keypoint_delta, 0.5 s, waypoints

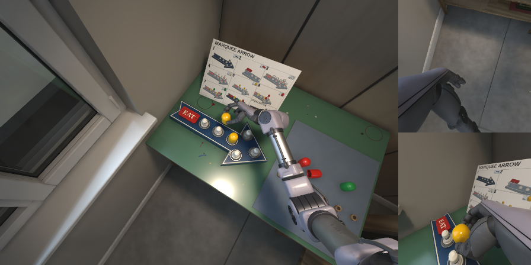R 127 778 377, -71 70 -13, -17 2 99, 33, tips 15 22 124, 23 71 125, 5 70 125, -12 42 56, -28 39 51. L -159 1074 -440, 30 61 -73, 20 -79 -58, 96, tips 15 12 123, 26 -105 124, 5 -106 125, -16 -106 122, -40 -102 103. Base. Camera 1733, 0 93 36, 100 0 0

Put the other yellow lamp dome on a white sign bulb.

R417533521473465503474463473t504533489i499483496m500485495r500499501l500500500 L500500500500500500500500500t500500500i500500500m500500500 B500500500
